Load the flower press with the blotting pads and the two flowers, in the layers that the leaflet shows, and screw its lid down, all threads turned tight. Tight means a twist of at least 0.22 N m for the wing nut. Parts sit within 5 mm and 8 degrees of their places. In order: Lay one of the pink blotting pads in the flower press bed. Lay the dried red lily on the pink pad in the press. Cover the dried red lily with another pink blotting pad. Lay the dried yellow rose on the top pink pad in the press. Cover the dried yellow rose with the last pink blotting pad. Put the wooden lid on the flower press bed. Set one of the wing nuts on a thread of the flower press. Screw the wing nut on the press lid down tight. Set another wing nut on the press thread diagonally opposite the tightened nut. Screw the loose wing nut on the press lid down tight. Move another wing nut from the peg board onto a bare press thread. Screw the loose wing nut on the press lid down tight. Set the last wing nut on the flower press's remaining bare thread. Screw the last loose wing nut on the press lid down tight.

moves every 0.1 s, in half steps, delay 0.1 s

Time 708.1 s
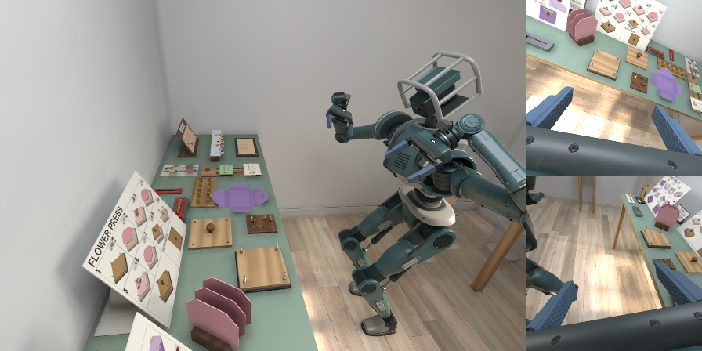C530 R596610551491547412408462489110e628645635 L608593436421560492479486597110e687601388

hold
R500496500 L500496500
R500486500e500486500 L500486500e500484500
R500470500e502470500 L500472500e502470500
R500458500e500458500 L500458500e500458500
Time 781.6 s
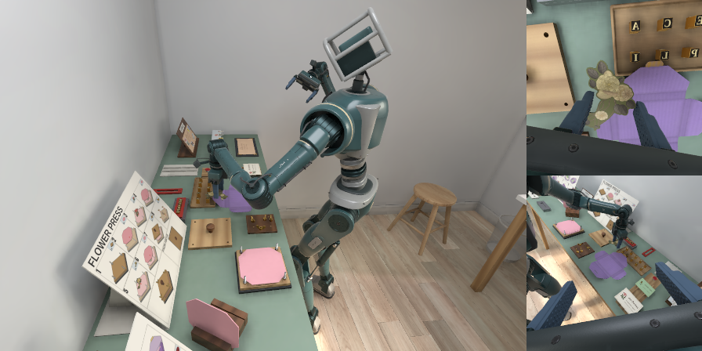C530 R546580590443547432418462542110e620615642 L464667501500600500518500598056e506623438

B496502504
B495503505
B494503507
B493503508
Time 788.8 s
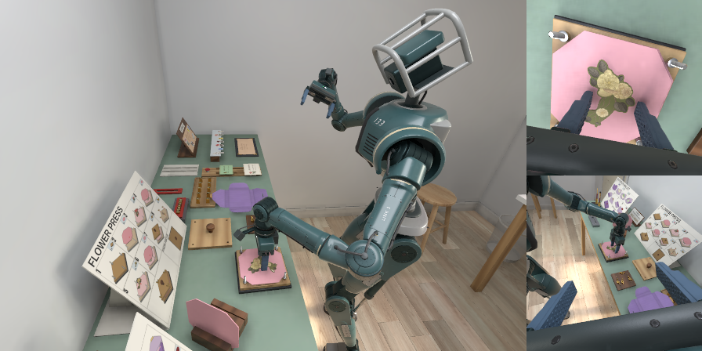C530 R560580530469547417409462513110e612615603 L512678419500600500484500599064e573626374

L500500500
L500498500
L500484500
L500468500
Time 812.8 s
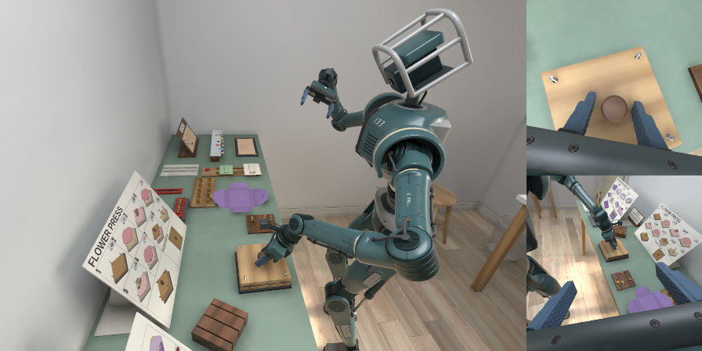C530 R560580530469547417409462513110e611615603 L511672418449584519535500594050e585598354

L510458501500500500472
L507456523495506495500
L500466546487514490500
L492482563484520486500
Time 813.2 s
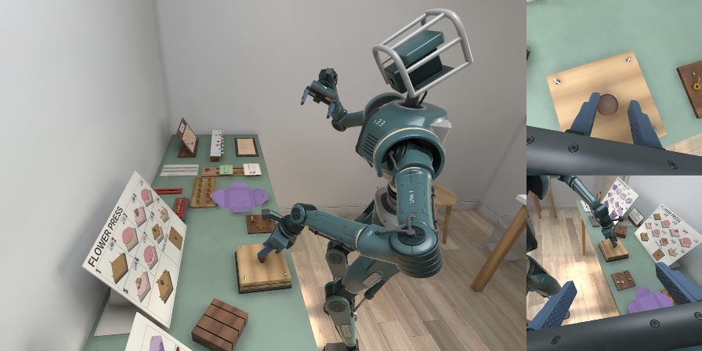C530 R560580530469547417409462513110e612615603 L512664422452586518540503592032e583598355

L489496575482524484500
L488504579482526482500
L488508579482524482500
L486510577482524484500e430544578
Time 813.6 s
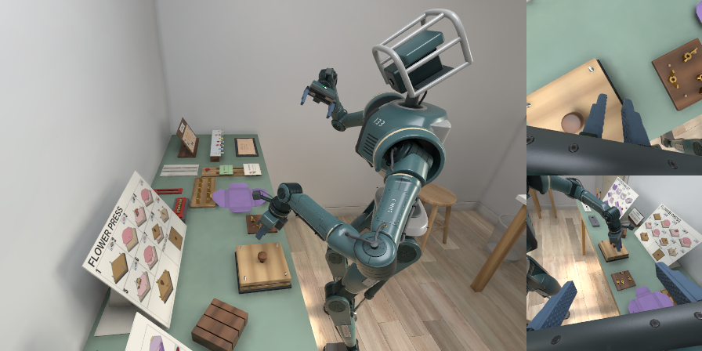C530 R560580530469547417409462513110e611615603 L509664439467594513557509582022e569615369

L486512577484526484500
L488514577486526482500
L488514577488526480500
L488516577488526482500
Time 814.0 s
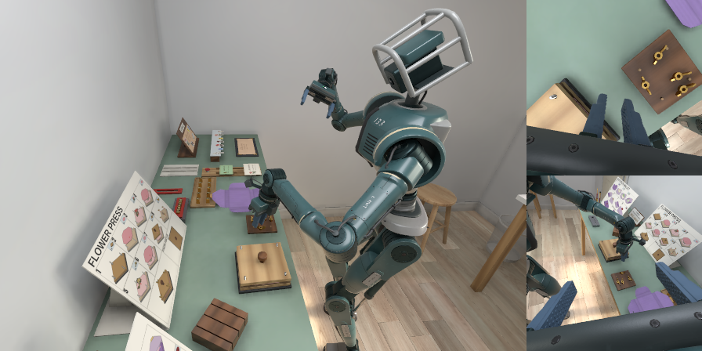C530 R560580530469547417409462513110e612615603 L507666454480598508572509569022e558620383

L489520575490526483500
L489522571492526483500
L490520563492522483500
L492518549494518487500
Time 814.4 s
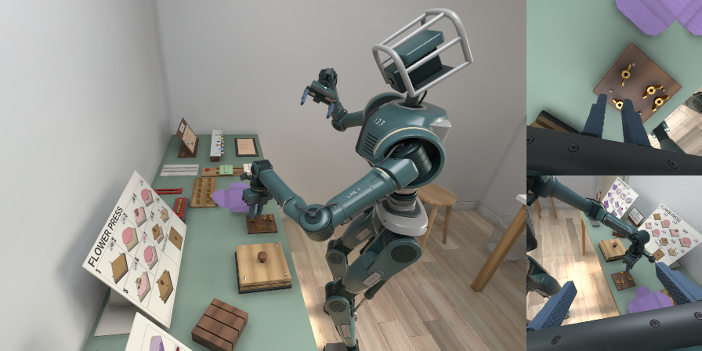C530 R560580530469547417409462513110e612615603 L504671472496600501586503551022e546621408

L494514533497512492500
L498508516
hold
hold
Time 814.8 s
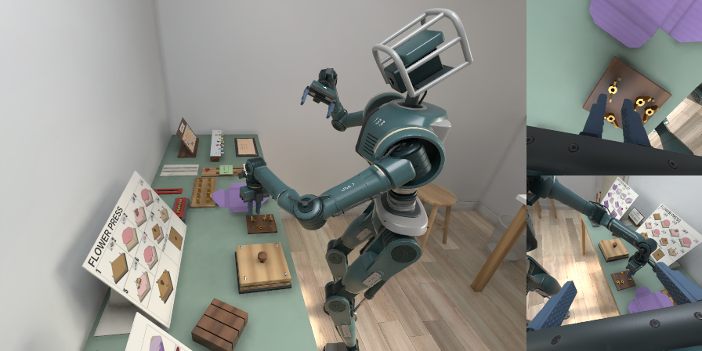C530 R560580530469547417409462513110e612615603 L503673477500600500589500546022e544621414

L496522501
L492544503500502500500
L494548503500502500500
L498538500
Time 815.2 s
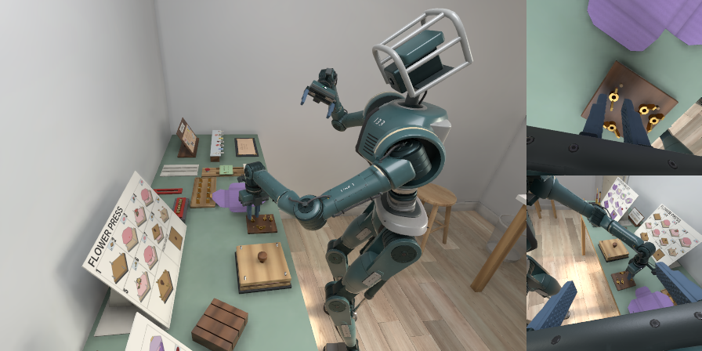C530 R560580530469547417409462513110e612615603 L502680477500600500589500546022e545623415

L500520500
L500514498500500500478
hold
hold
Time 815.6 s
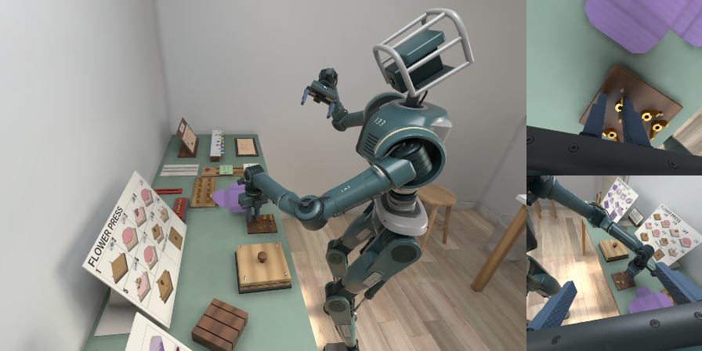C530 R560580530469547417409461513110e612615603 L503681478501600501589499545015e546623416

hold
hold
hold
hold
